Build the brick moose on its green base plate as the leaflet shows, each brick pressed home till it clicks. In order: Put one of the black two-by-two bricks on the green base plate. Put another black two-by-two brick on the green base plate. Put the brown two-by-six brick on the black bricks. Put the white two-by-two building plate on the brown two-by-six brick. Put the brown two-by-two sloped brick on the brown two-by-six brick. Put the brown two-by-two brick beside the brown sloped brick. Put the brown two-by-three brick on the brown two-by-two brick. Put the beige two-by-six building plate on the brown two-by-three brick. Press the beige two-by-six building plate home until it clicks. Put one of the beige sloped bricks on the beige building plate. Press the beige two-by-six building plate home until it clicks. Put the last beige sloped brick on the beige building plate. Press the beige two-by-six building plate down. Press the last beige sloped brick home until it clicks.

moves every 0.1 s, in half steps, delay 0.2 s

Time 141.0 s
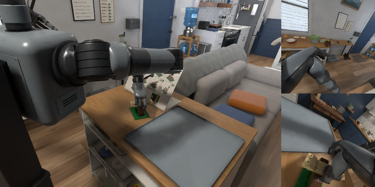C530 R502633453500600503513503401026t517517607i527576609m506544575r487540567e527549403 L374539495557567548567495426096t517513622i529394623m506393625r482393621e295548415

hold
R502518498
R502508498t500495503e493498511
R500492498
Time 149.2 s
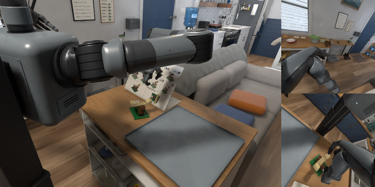C530 R515596457511597524422523442027t517516607i527576609m506544575r487540567e540529377 L374539496557567547567495426096t517513622i529394623m506393625r482393621e295548415

hold
hold
hold
hold
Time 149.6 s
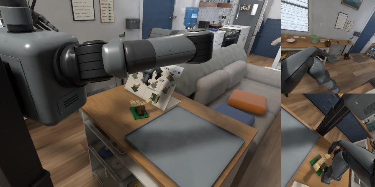C530 R515596457511597524422523442027t517516607i527576609m506544575r487540567e540529377 L374539496557567547567495426096t517513622i529394623m506393625r482393621e295548415

done
